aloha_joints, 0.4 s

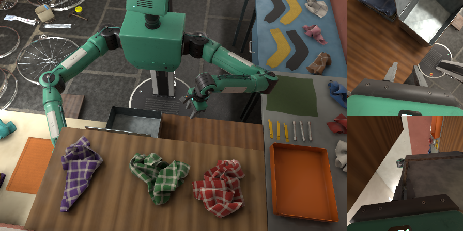R joints 92 32 -98 62 17 87 -9, 668 -102 309, -41 89 21, -5 21 -98, 8. L joints 92 60 -62 121 106 -99 2, 476 244 264, 13 -24 -96, -88 -47 0, 44. Torso joints 492. Base. Camera 1037 246 1277, -46 -7 -88, -13 99 -1
[1.601, 1.044, -1.084, 2.106, 1.848, -1.726, 0.042, 0.40, 1.605, 0.567, -1.708, 1.079, 0.295, 1.521, -0.150, 0.08, 0.492, 0.000, 0.000, 0.000]

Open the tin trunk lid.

[1.601, 1.043, -1.084, 2.105, 1.848, -1.727, 0.042, 0.40, 1.589, 0.544, -1.706, 1.030, 0.306, 1.533, -0.125, 0.00, 0.492, 0.000, 0.000, 0.000]
